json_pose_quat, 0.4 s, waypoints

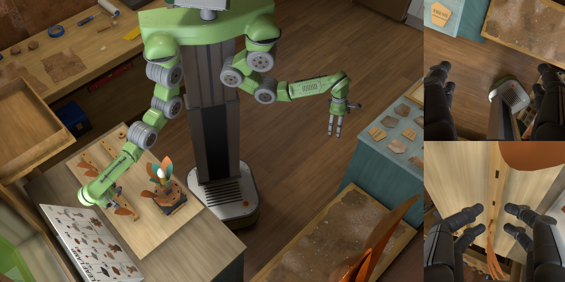R 320 -537 105, -44 9 -89, 57 -74 -36, 30, tips 19 -23 146, 18 23 146, -18 23 147, -18 -23 147. L 236 534 210, 9 19 -98, 77 -64 -5, 126, tips 18 74 147, 18 -74 147, -18 -74 147, -18 74 147. Base. Camera 1204 -165 1540, -60 7 -80, 19 98 -6
{"right": {"position": [0.320, -0.537, 0.105], "rotation": [0.125, -0.911, -0.340, 0.197], "gripper": 0.030, "thumb": [0.019, -0.023, 0.146], "index": [0.018, 0.023, 0.146], "middle": [-0.018, 0.023, 0.147], "ring": [-0.018, -0.023, 0.147]}, "left": {"position": [0.236, 0.534, 0.210], "rotation": [0.067, -0.902, -0.419, -0.078], "gripper": 0.126, "thumb": [0.018, 0.074, 0.147], "index": [0.018, -0.074, 0.147], "middle": [-0.018, -0.074, 0.147], "ring": [-0.018, 0.074, 0.147]}, "base": [0.000, 0.000, 0.000]}

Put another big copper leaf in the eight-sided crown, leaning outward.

{"right": {"position": [0.315, -0.542, 0.114], "rotation": [0.125, -0.908, -0.338, 0.215], "gripper": 0.031, "ring": [-0.018, -0.023, 0.146]}, "left": {"position": [0.236, 0.533, 0.210], "rotation": [0.066, -0.902, -0.419, -0.079]}, "base": [0.001, 0.001, 0.002]}
